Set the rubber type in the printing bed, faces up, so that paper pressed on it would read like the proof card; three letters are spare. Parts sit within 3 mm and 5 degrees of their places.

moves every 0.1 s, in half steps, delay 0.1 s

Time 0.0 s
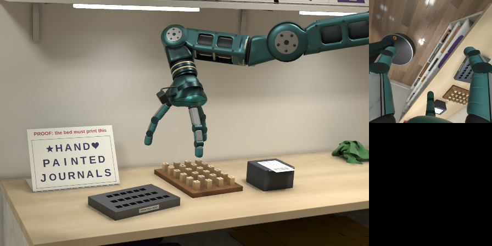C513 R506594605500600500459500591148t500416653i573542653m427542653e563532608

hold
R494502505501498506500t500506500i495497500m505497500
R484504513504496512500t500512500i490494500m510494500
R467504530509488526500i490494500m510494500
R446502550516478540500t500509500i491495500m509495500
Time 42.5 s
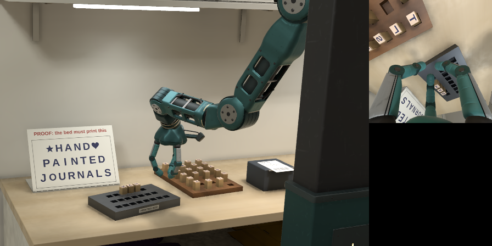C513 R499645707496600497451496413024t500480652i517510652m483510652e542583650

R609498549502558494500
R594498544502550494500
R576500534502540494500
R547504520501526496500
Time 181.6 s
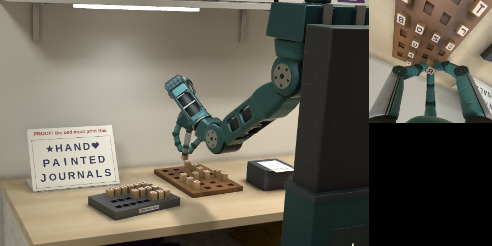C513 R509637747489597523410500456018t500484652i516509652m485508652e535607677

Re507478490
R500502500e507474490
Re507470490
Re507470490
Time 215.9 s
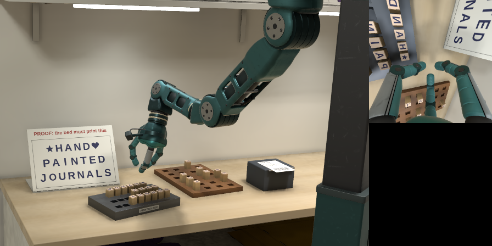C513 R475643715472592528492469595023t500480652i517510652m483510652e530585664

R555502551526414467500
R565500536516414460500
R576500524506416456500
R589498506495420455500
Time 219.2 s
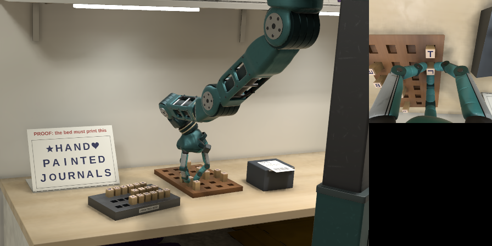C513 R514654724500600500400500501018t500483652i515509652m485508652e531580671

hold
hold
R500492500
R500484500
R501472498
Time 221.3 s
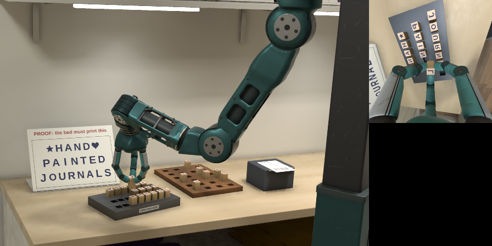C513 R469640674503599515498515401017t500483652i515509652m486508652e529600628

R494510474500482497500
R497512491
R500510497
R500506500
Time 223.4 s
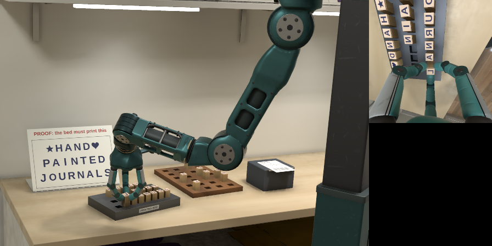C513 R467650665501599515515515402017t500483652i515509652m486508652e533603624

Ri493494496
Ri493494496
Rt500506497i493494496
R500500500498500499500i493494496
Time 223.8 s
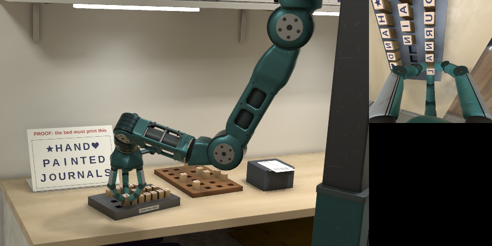C513 R467650666500599514515513402017t500483652i515509652m486508652e533603624

R501504506492500501500i493494496
R501508508484500501500i493494496
R501510508482500502500i493494496
R500510507484500501500t500504498i495496497m505497497
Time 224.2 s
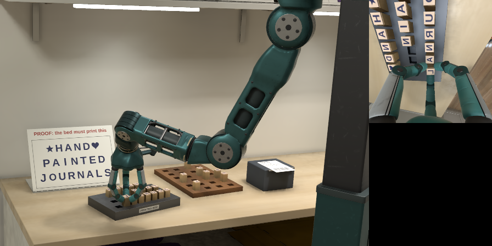C513 R468651666500600508515508401017t500483652i515509652m486508652e533602626

R501508506490500500500t500501499i498498499m502499499
Rt500499500i501500500m499500500
R500500500t500499500i501501500m499501500
Rt500498500i502501500m498501500
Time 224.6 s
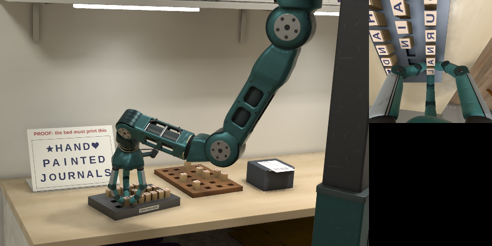C513 R468653667500600500515500401020t500482652i516509652m485509652e532602628

Rt500498500i502501500m498501500
Rt500497500i502501500m497501500
Ri502501500
Rt500498500m498501500
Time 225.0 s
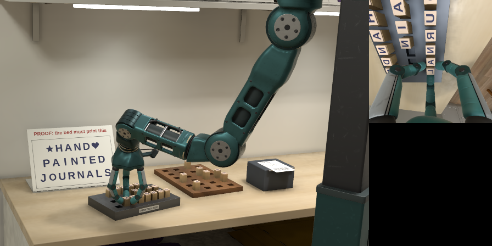C513 R468653667500600500515500401025t500479652i518510652m483510652e532602628

hold
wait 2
R500494500
R500484500
R500472500
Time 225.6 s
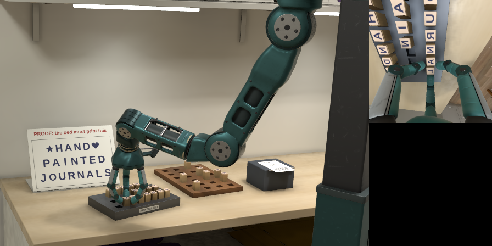C513 R468652667499600500515500401028t500478652i519511652m481511652e532602628

R503466502500502500500
R521472519500514500500
R542480541500528500500
R566490563500544500500
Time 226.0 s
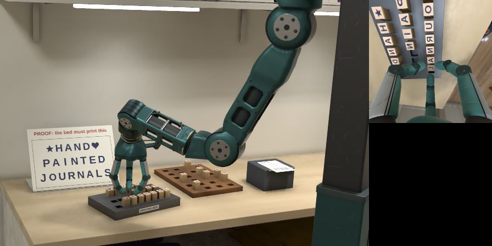C513 R471646670499600500508500400028t500478652i519511652m481511652e532602628

R582494579498556499500t500502500i499499500m501499500
R591496586498562499500t500503499i496498499m503498499
R592496589500562500500t500501500i499499500m501500500
R590498587501562498500t500502499i497498499m503498499
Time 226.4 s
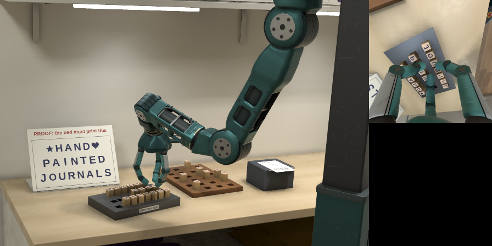C513 R485645684499600500473499404025t500479652i518510652m482510652e536602634

R592498589500564497500t500499501i501501501m499500501
R589496586501562498500
R586498582501558498500t500499501
R574498571501550498500
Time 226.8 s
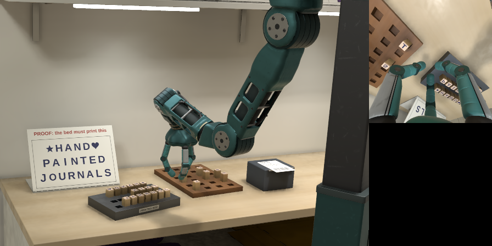C513 R507644705499600500429499430024t500479653i517510652m483510652e539600644

R559500556501540498500
R536504535501526498500
R517508517501512498500
R507510505500504500500
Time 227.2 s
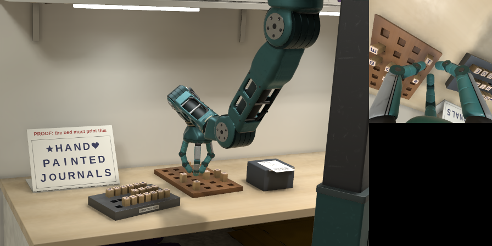C513 R518644715499600500414500450025t500479653i518510653m482510652e540597653

R502508501
R500506500
hold
hold
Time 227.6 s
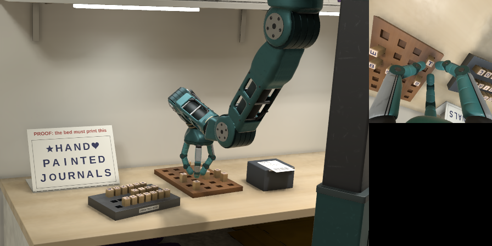C513 R519646716499600500413499451025t500479653i518510653m482510652e540597653

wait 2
R498508499500500497500
R498518499
R498526499
R500528500
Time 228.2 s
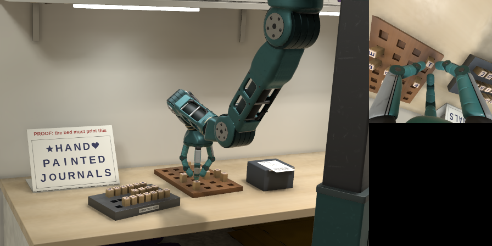C513 R518648716501600500413501451025t500479653i518510653m482510652e540596653

R500524500
R500518500
R500512500
R500506500
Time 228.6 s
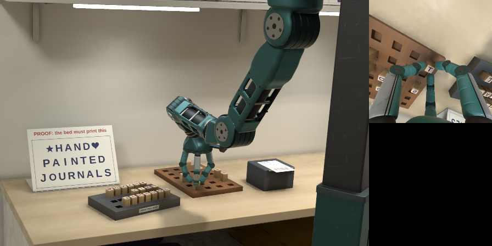C513 R518653716501600500413500451025t500479653i518510653m482510652e540597653

hold
hold
Rt500503500i497498500m502499500
Rt500502499i497499499m502499499
Rt500506498i493496497m507496497
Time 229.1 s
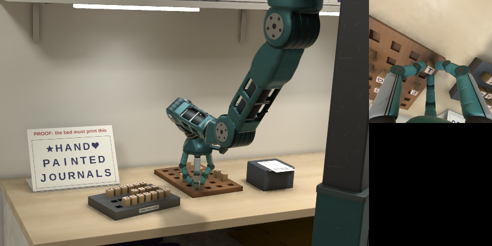C513 R518654716501600500413500451023t500480653i517510653m483510653e540597653

Rt500504500i497498500m503498500
Rt500503499i496498499m503498499
Rt500505498i492496497m507496497
Rt500506497i492495495
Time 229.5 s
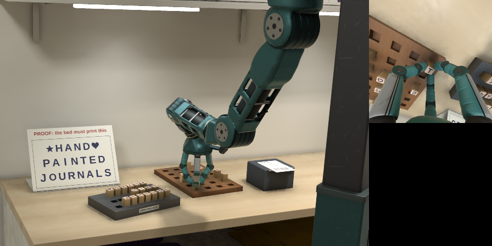C513 R518654716501600500413500451019t500482653i515509653m484509652e540597653

hold
Rm507496496
hold
Ri493496497
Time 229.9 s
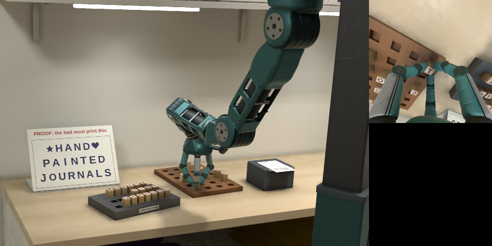C513 R518654716501600500413500451018t500483652i514508652m485509652e540597653

R500498500
R500492500
R500484500
R500470500
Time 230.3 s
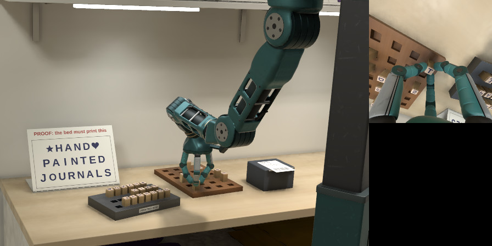C513 R518653716500600500413500451018t500483652i514508652m485509652e540597653

R497460500
R492454501503508502500
R478454507508518503500
R449468521518536513500
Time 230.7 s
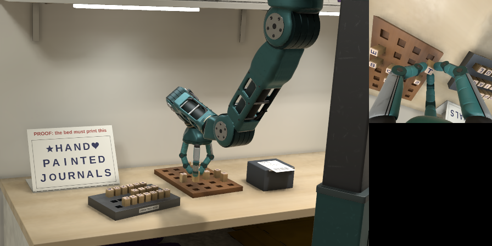C513 R517644716499600502411500455018t500483652i514508652m485509652e540596653

R418486533527554521500
R397496536528568534500
R389500533524574546500
R396500520517580553500
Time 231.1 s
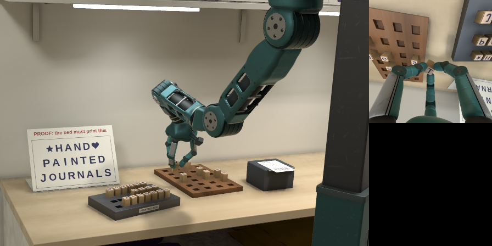C513 R499641723486596523401487493018t500483652i514508652m485509652e532591657

R407498504507582553500
R420496488496584551500
R432498479487586550500
R444498468479588544500
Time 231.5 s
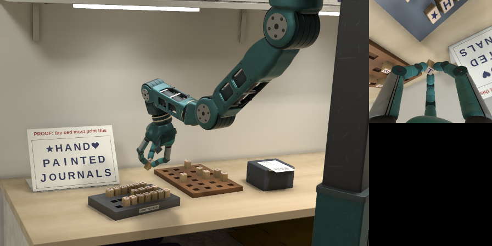C513 R479641723471587540425454548018t500483652i514508652m485509652e527586660

R453498455471588538500
R464496440464586531500
R474496428458586525500
R486496412455586515500
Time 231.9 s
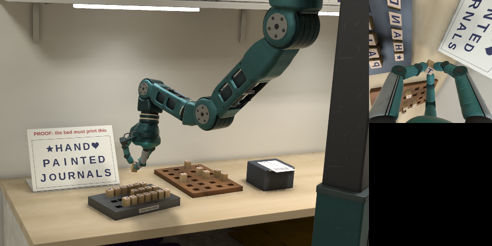C513 R470640713476589539483457589018t500483652i514508652m485509652e526586659

R495496399453586504500
R503498390459586496500
R507500395467586492500
R497500417479578495500
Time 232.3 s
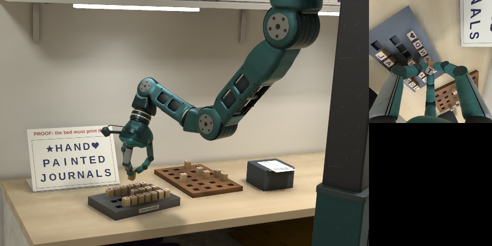C513 R470640691494598520543484589018t500483652i514508652m485509652e528591652

R486502446491566499500
R486508471499544502500
R492512487500524503500
R498510496
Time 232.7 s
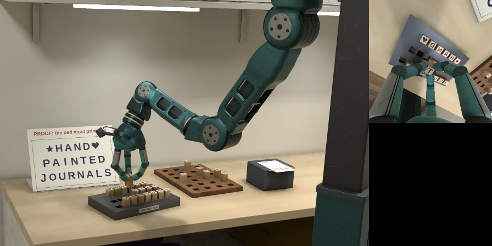C513 R468641681502599515575489565018t500483652i514508652m485509652e530596644

R500508500
R500506500
hold
hold
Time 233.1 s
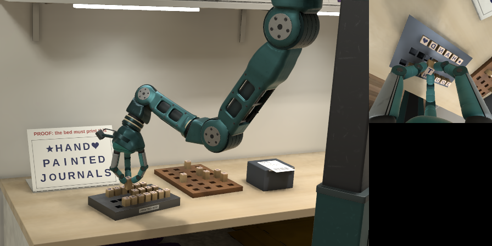C513 R468642680502599515577489563018t500483652i514508652m485509652e531597643

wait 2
R502508501502500501500
R502514501
R500522500500500503500
R500524500
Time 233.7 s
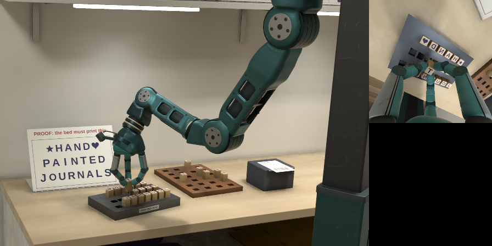C513 R468644681501599516577489563018t500483652i514508652m485509652e532597643

R501524498
R500518500
R500512497
R499506494t500506497m506497497
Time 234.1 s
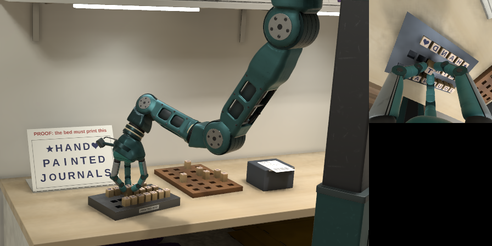C513 R468649680500599515577490563018t500483652i514508652m485509652e533598642

R499504494
R501504496
R500506500497502500500
R500506503494502501500
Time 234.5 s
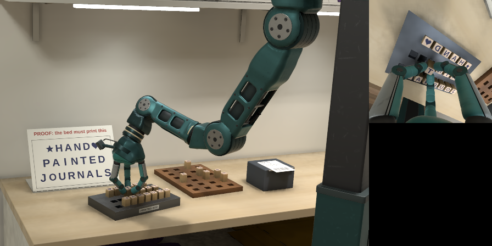C513 R468650679500599516577490563018t500483652i514508652m485509652e533599641

R500504503494500501500
hold
hold
R500504503490500500500
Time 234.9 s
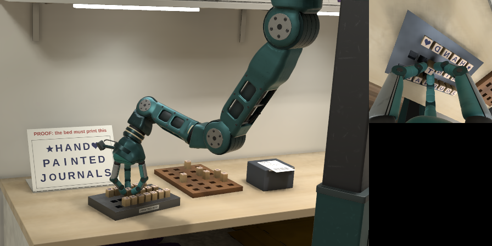C513 R468651680500599513577492563018t500483652i514508652m485509652e533598642

R500508507483500500500
R500512510482500502500
R500514507483500503500t500504498i494497497m505498498
R499508504t500501499i498499499m502499499
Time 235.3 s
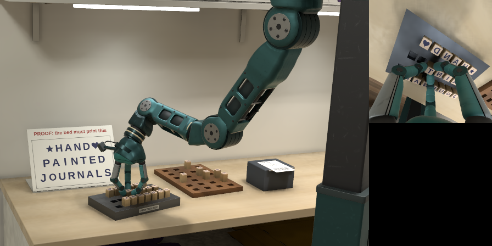C513 R468652681500600503577498563018t500483652i514508652m485509652e531596646

R500502500497500500500t500499500i501500500m499500500
Rt500499500i501501500m499501500
R500502500t500498500i502501500m498501500
Rt500497500i502501500m498501500
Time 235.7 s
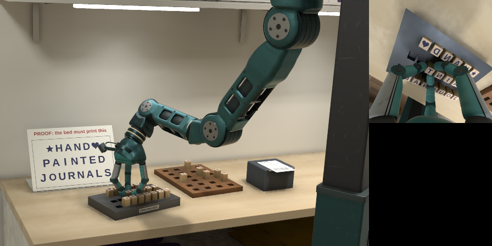C513 R468653681499600499577502563021t500482652i516509652m483510652e531595648

Rt500498500i502501500m498501500
Ri502501500m498501500
Ri502501500m498501500
Ri502501500
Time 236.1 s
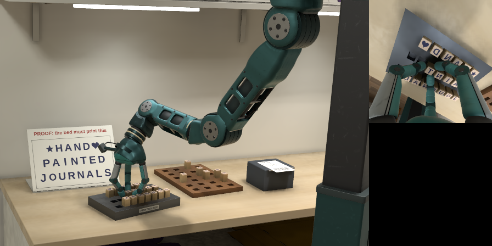C513 R468653681499600499577502563024t500479652i517510652m482510652e531595648

hold
Ri502501501
hold
R500500500i502501501
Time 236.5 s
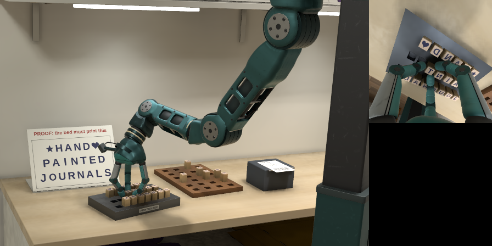C513 R468653681499600499577502563025t500479652i517510652m482511651e531595648

R500494500
R500484500
R500470503
R508462506500502500500t500499500m500500501
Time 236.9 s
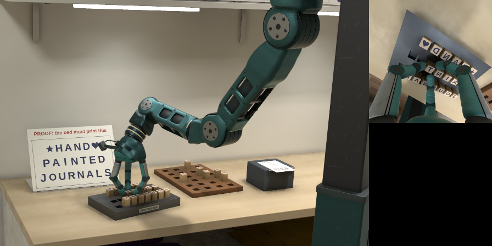C513 R468651681499600499577502563026t500479652i519511652m481511651e531595648

R532470525500508500500
R562484548498516499500t500498501
R586494570498522499500
R599496581500526500500t500501500i499499500m501499500
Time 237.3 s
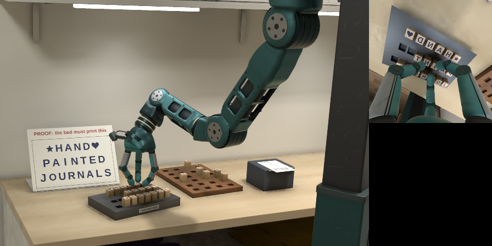C513 R477645688499600499582502557028t500478652i519511652m481511652e534596650

R606496586501528498500t500503498i496498498m504497498
R607496584501530498500t500502500i499500500m501499500
R607498584500530497500t500503500i497498499m503498499
R606498586501528498500t500505498i494496497m506496497
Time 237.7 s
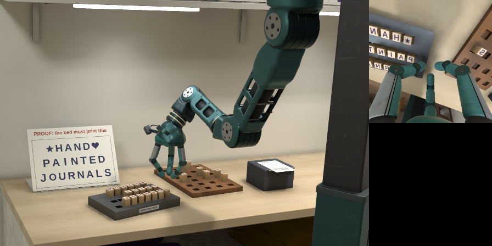C513 R499645706498600499592502538023t500480652i517510652m483510652e545597655

R606498586501528498500t500499501i501501501m499501501
R606498586501528498500
R606498586501528498500
R604498585502528497500t500499500
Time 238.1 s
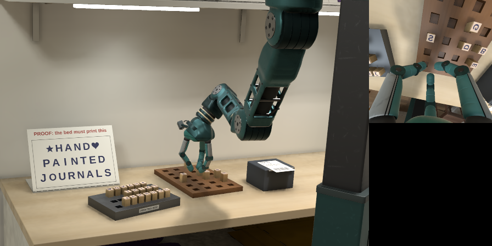C513 R522644725499600499598501518023t500480653i517510652m483510652e553594663

R592498574501526498500
R577500561501522498500
R550504540501514498500
R528508522501506498500
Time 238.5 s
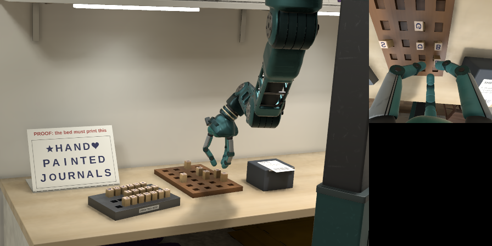C513 R540644740499600499600501500025t500480652i518510653m482510653e562587673

R510510510501502498500
R502510501
hold
R498502499
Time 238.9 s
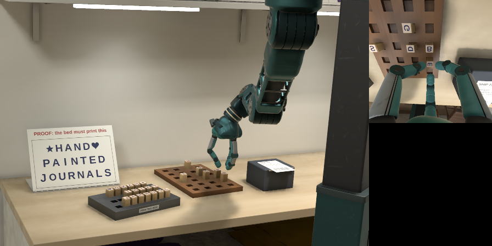C513 R543646742500600500600500499025t500480652i518510653m482510653e563585676

hold
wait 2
R497508500
R497518500502502501500
R498524499
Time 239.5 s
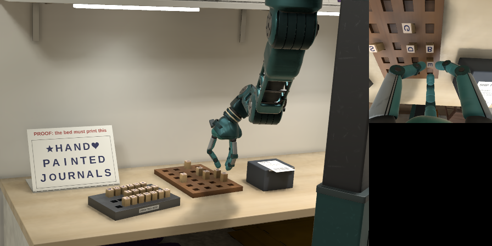C513 R542647742500600500600500499025t500480652i518510653m482510653e563585676

R500526500
R500522500
R500518500
R500512500
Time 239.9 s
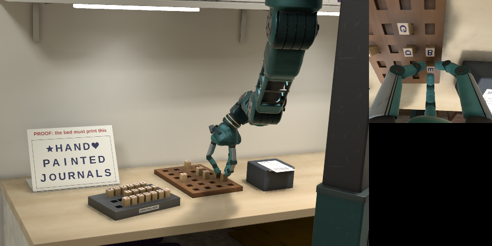C513 R542652742500600500600500498025t500480652i518510653m482510653e563585676

R500506500
hold
hold
Rt500502500i497498500m503498500
Rt500505500i495497500m505497500
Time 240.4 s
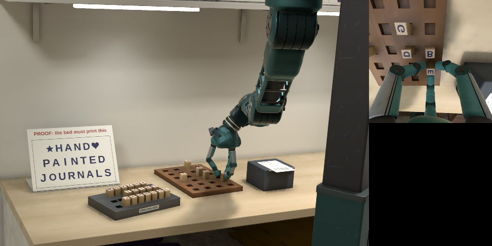C513 R542654742500600500600500498025t500480652i518510653m482510653e563584676

R500498500
Rt500502499i497498498m504498498
Rt500504497i493496495m508496495
Rt500505497i492495495
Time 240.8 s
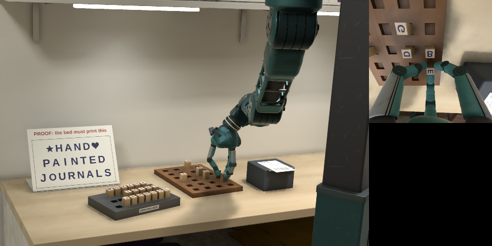C513 R542654742500600500600500498019t500482653i515509653m485509653e563585676

hold
hold
R500492500
R500484500i493496497
R500472500
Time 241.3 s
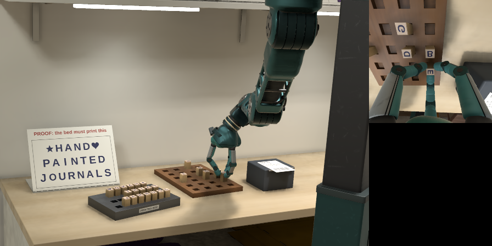C513 R542653742500600500600500498018t500483652i515509652m486508652e563585676

R498462499500498500500
R493450495500490500500
R485446490501476498500
R467458484502450497500
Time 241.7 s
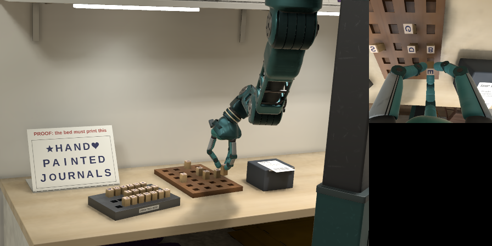C513 R542647742500600501600500499018t500483652i515509652m486508652e563585675

R447476482505426496500
R429490490513414495500
R417496500521408495500
R411498509527408492500
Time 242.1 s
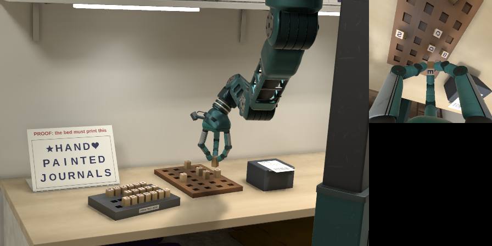C513 R532639739501600507588496547018t500483652i515509652m486508652e556582678

R410500510530408492500
R413504505530408489500
R417502500528408485500
R421502494527408482500
